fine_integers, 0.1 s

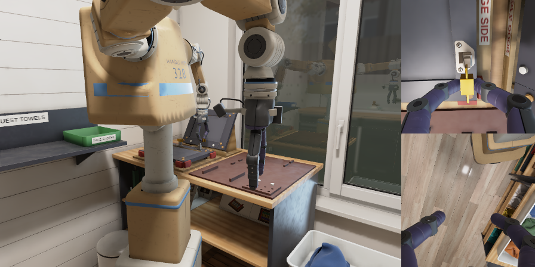R 323 -330 1133, 0 0 -100, 17 99 0, 61, tips 0 -39 146, 0 38 147. L 30 682 978, 0 0 -100, 49 87 0, 11, tips 0 13 146, 0 -15 146. Base. Camera 308 -832 1310, -18 96 -19, 98 19 0
32301,-32967,113268,-2664,-31295,25,6084,0,-3894,14630,0,3849,14692,2960,68213,97764,-7988,-30368,30,1134,0,1298,14557,0,-1495,14608,0,0,0

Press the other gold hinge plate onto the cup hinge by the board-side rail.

32281,-32957,113276,-2665,-31290,11,6063,0,-3895,14633,0,3875,14694,1637,69051,97396,-8113,-30318,51,0,0,97,14054,0,304,13810,4,-1,-3
